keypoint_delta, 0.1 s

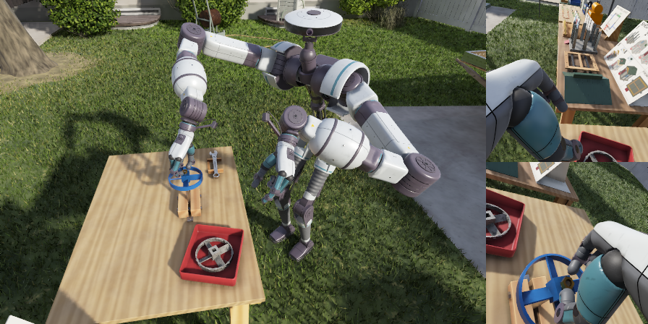R -232 721 913, -1 100 1, -51 0 -86, 14, tips 24 34 133, 26 82 135, 9 54 92. L 61 610 680, -59 77 -23, -37 -1 93, 34, tips 22 -21 153, 21 -95 154, 9 -54 93. Base. Camera 1786, 0 59 81, 100 -1 0

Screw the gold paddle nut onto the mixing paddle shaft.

R498500499492500497512499499t500500500i500500500m500500500 L500500499499500505502500497t500500500i500500500m500500500
